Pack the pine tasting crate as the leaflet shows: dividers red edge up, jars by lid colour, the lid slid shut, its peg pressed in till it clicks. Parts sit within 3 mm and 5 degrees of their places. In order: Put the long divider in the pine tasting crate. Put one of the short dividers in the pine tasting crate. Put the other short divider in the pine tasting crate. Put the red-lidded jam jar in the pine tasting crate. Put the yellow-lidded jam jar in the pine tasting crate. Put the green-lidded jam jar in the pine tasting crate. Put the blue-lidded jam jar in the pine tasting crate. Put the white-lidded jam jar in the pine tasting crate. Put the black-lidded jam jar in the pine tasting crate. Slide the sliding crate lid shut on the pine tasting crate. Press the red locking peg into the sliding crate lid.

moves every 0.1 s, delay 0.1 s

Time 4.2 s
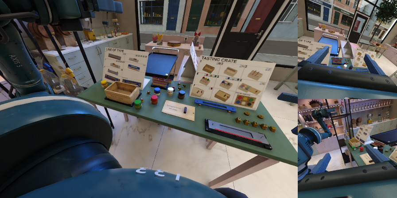C540 R581541293417507556555495583110e600592218 L470496346555507583583492445110e401553322 E539540

hold
B502502503
B506506511
B512511523
B517517536
B522524547
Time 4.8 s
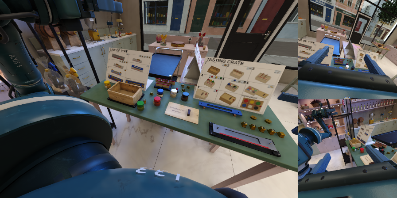C540 R581541293417507556555495583110e600592215 L470496346555507583583492445110e402553322 E539540

B527529556
B531533563
B534536569
B536538574
B536539576
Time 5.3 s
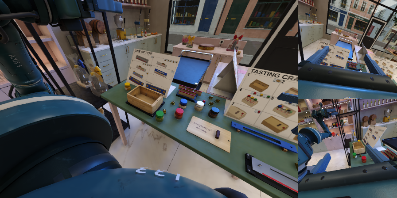C540 R581541293417507556555495583110e600592212 L470496346555507583583492445110e404553322 E539540

B536540576
B535540576
B534537572
B532534567
B528530559
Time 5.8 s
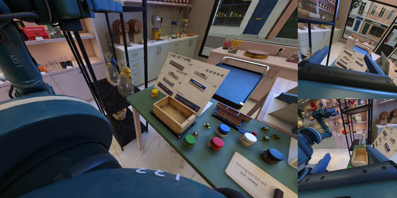C540 R581541293417507555555495583110e600592213 L470496346555507583583492445110e403553321 E539540

B525527552
B520522542
B515515531
B509509519
hold
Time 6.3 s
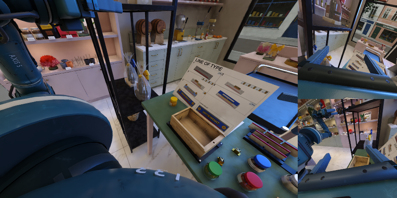C540 R581541293417507555555495583110e600592216 L470496346555507583583492445110e402553322 E539540

hold
hold
hold
hold
hold
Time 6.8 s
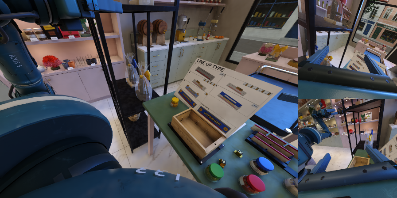C540 R581541293417507556555495583110e600592218 L470496346555507583583492445110e401553322 E539540

hold
R505504501498501499460
R512510503496502496460
R523520505492505493460
R532528507488507490460
R540534508486508488460
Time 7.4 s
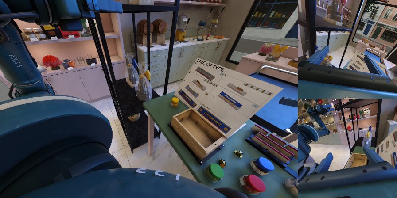C540 R586545294420515558558498581091e603590216 L470496346555507583583492445110e401553322 E539540

R544537509484509487460
R546538508484510487460
R547539508483510486460
R547539508483509486466
R548539508483510486500
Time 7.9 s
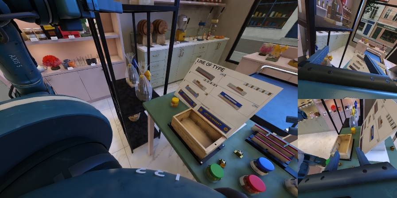C540 R608564298436548561571505571046e611581212 L470496346555507583583492445110e401553322 E539540

R547538507484510486500e508483509
R547538507484510486500e506484513
R547537507483510486500e505482516
R547537507483510485500e504481519
R544534506485509486500
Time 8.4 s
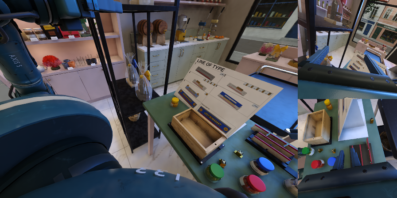C540 R634584301461577550583505556021e615571217 L470496346555507583583492445110e401553322 E539540

R539530505487508488500
R528521504490506491500
R517513504494504494500
R507506503
hold
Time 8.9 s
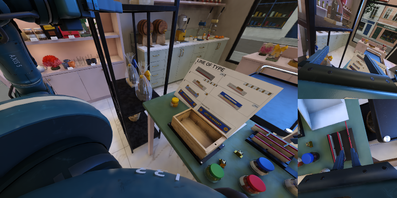C540 R651597303482592536590501544021e615563227 L470496346555507583583492445110e401553322 E539540

R500500500500500499500
R500500500
R500501501
R500505503500499500500
R501511506500498500500
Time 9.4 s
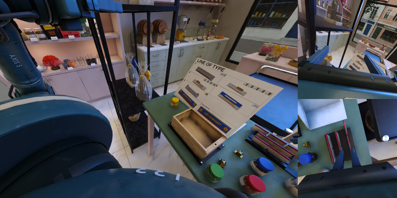C540 R652598304483592535590500544021e615563227 L470496346555507583583492445110e401553322 E539540

R501518510500498500500
R500523512500498499500
R498525511500498499500
R497523509
R497518507
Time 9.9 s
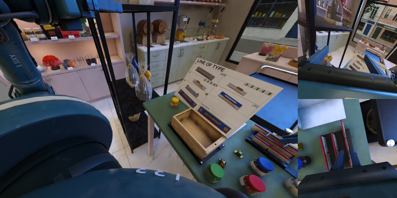C540 R652607308482592534588499547021e612563233 L470496346555507583583492445110e401553322 E539540

R497513505
R498508503
hold
hold
R500500500500500500480
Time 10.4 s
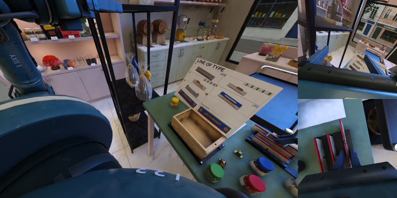C540 R651613311482592535588499547021e611564235 L470496346555507583583492445110e401553322 E539540

hold
R500501500
hold
hold
hold
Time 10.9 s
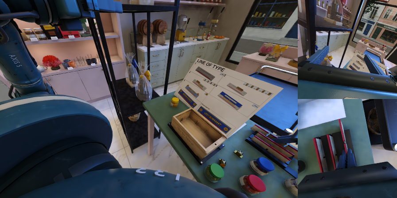C540 R651613311482592535588499547003e611564235 L470496346555507583583492445110e401553322 E539540

R500495500
R500487500
R501473500
R499462499
R491456495500501500500
R481460488e508507479
